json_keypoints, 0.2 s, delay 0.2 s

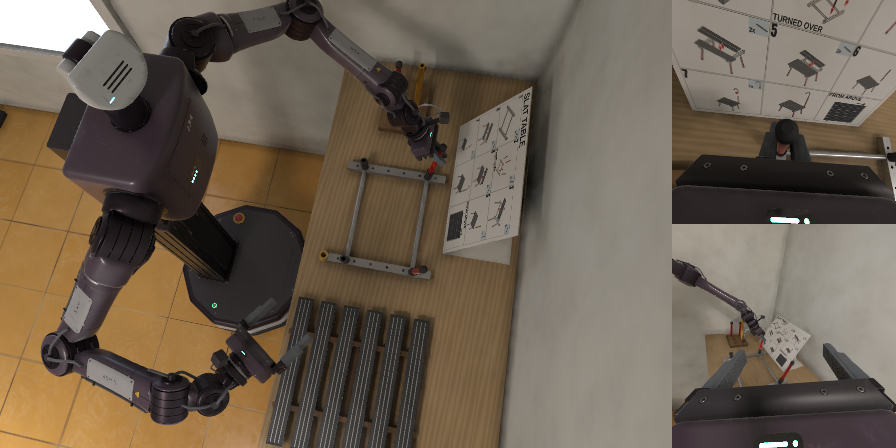R 402 -302 423, 56 82 -7, 80 -52 30, 110. L 674 271 122, 60 -14 -79, -1 -99 17, 15. Base. Camera 605 -428 1541, -13 30 -95, 98 21 -6
{"right": {"points": [334.5, -401.0, 431.0, 349.8, -268.4, 403.0, 453.8, -335.8, 442.3]}, "left": {"points": [601.7, 287.4, 216.5, 673.9, 253.4, 125.2, 674.2, 287.9, 119.3]}, "base": [0.0, 0.0, 0.000]}

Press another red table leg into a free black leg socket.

{"right": {"points": [335.7, -400.8, 431.0, 351.1, -268.1, 402.9, 455.0, -335.5, 442.3]}, "left": {"points": [603.1, 287.8, 215.3, 674.7, 243.9, 125.3, 675.3, 298.2, 116.1]}, "base": [0.0, -0.1, 0.000]}
